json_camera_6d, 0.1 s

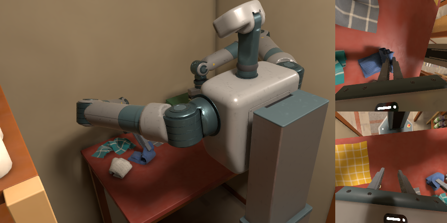R 184 35 1483, 13 93 35, -94 22 -25, 50. L -104 190 1508, 50 85 19, 70 -26 -66, 11. Base. Camera 980, -7 -86 -50
{"right": {"position": [0.184, 0.035, 1.483], "rotation": [0.308, 0.296, -0.904, -0.943, 0.222, -0.248], "gripper": 0.050}, "left": {"position": [-0.104, 0.190, 1.508], "rotation": [0.510, -0.464, 0.724, 0.701, -0.264, -0.663], "gripper": 0.011}, "base": [0.000, 0.000, 0.000]}

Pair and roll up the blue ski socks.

{"right": {"position": [0.184, 0.035, 1.483], "rotation": [0.308, 0.296, -0.904, -0.943, 0.221, -0.249], "gripper": 0.050}, "left": {"position": [-0.118, 0.192, 1.519], "rotation": [0.510, -0.463, 0.725, 0.632, -0.370, -0.680], "gripper": 0.007}, "base": [0.000, 0.000, 0.000]}
